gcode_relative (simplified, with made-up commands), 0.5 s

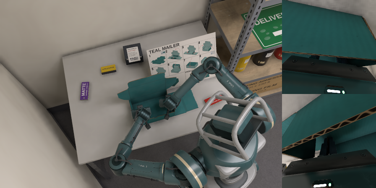R 464 -26 818, 38 -25 -89, 57 82 1, 5. L 526 149 823, 50 -15 -85, 40 91 8, 42. Base. Camera -62 430 2324, 40 -21 -89, -60 -80 -8

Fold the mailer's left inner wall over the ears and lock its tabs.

T1 G91 G1 X9.4 Y27.3 Z22.5 A-0.9 B-0.8 C0.0 S43.6
T2 G91 G1 X-8.1 Y-10.8 Z26.3 A0.4 B1.8 C-0.2 S43.7
